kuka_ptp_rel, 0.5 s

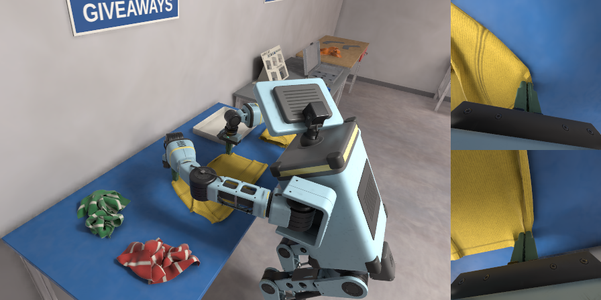R joints 123 38 -93 90 90 -86 -39, 575 -211 815, 1 0 -100, 100 1 1, 2. L joints 120 13 -87 52 86 -90 -51, 669 131 816, 0 0 -100, 100 1 0, 1. Torso joints 309. Base. Camera 0 958 1694, 38 -74 -56, -86 -50 8

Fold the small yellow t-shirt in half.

R: PTP_REL {A1 1.43, A2 0.77, A3 0.94, A4 1.86, A5 -0.44, A6 -0.77, A7 1.08}
R: GRIP(0.0)
L: PTP_REL {A1 3.28, A2 2.28, A3 2.00, A4 5.28, A5 0.46, A6 -3.90, A7 2.94}
L: GRIP(0.0)
